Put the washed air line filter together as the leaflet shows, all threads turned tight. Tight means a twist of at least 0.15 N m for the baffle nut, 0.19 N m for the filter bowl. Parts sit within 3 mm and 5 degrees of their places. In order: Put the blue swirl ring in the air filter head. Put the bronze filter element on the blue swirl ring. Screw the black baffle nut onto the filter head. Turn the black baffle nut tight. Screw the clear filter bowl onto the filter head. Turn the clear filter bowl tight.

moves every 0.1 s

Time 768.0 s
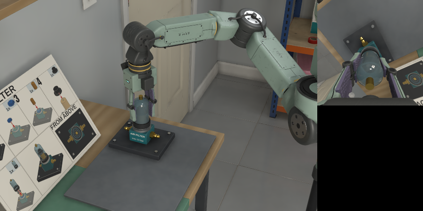C533 R484690540500600501414500449045e565640579

R501501500499554500500e500502501
R501501500500553500500
R501500500500553500500e500503501
R501500500500555500500
R501500500500550500500e503493498
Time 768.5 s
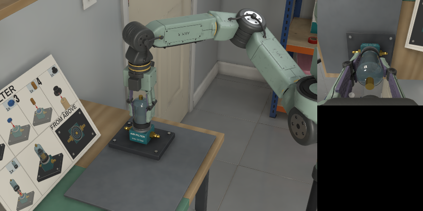C533 R484690541500600500412500547045e565639579

R501500500500531500500
R500500500500511500500
hold
hold
R501500500500499500511
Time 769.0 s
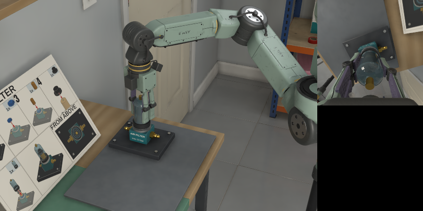C533 R484690541500600500428500569045e566637578

R501500500500494500500
R500500499500476500500
R500500500500457500500
R499501500500447500500
R500501500500446500500
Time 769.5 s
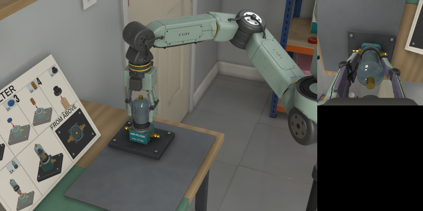C533 R484690541500600500402500522056e565642580

R500500499500446500500e493518504
R500500500500446500500
R500500500500446500500
R500500500500445500500e497504500
R500500500500445500500e500497499
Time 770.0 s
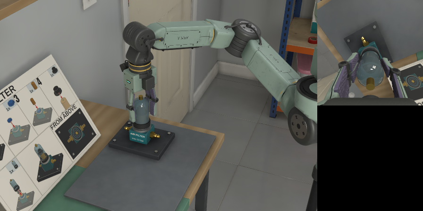C533 R484690540500600500430500429056e562649582

R500500500500445500500
R500500500500446500500e500503501
R500500500500446500500e501498500
R500500500500445500500
R500500500500445500500e501496499
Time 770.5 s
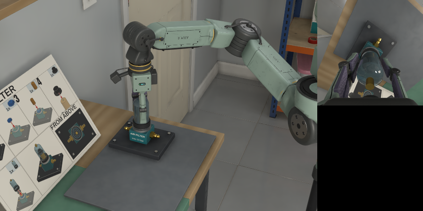C533 R485690540500600500526500403056e562649582

R500500500500447500500
R500499500500446500500
R500501500500446500500e499498499
R500501501500446500500
R501499500500446500500e499504501
